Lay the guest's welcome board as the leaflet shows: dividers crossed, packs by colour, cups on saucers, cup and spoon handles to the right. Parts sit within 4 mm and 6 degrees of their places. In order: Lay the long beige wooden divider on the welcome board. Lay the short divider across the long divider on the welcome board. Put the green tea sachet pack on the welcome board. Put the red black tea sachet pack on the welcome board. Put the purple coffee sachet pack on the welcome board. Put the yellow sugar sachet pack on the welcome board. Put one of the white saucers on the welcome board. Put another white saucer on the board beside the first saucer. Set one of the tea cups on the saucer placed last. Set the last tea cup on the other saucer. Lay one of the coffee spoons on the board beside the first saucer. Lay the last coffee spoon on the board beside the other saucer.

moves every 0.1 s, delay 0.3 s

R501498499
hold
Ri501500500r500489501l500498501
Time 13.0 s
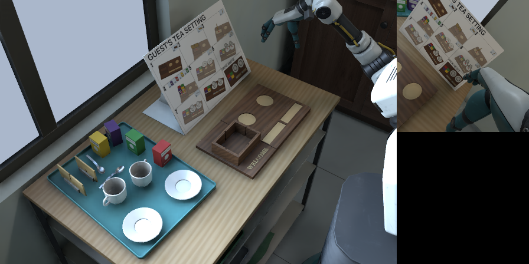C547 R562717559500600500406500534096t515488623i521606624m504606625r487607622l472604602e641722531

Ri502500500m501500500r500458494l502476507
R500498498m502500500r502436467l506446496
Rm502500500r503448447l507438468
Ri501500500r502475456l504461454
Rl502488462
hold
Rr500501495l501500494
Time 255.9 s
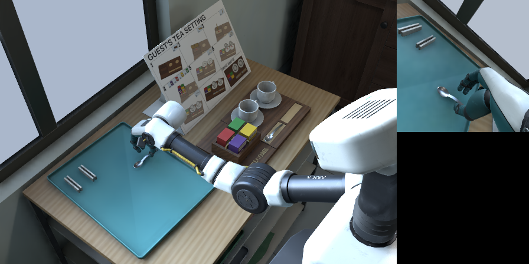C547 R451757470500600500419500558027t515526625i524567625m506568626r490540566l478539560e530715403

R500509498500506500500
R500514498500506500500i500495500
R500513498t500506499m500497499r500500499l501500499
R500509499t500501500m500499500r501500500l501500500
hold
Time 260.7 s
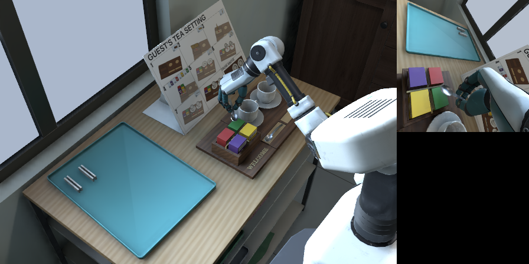C547 R522736499499600501402500482003t515537624i524555626m506554626r490541559l478540554e580714440

R569508523500531500500
R567515522500536500500
R563521521500538500500
R549529517500533500500
R533532511501524500500
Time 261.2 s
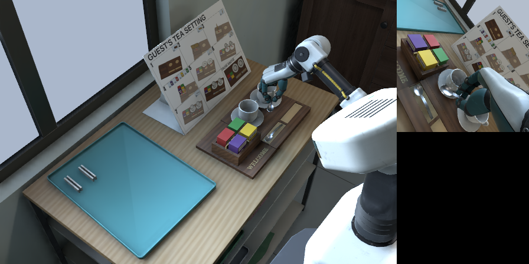C547 R555739512500600500402500521003t515537624i524555626m506554626r490541559l478540554e614707441

R516528505501513500500t500507498
R507518501501506500500
R501508499
hold
hold
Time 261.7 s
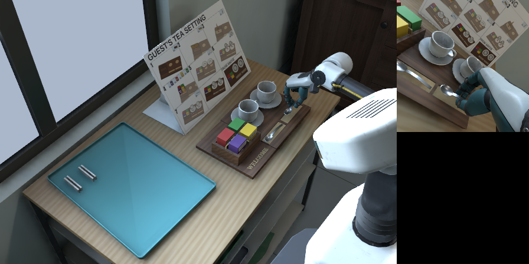C547 R573753519500600500419499559003t515537624i524555626m506554626r490541559l478540554e633700436

hold
R499502499500495500500
R498507500500492500500
R498511500500492500500
R498511499
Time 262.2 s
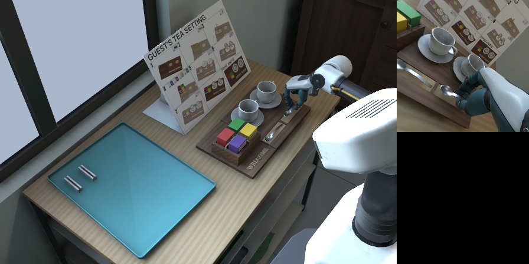C547 R573754519500600501420499559003t515537624i524555626m506554626r490541559l478540554e633701436

R500507498
hold
hold
hold
Rt500505499i500497499
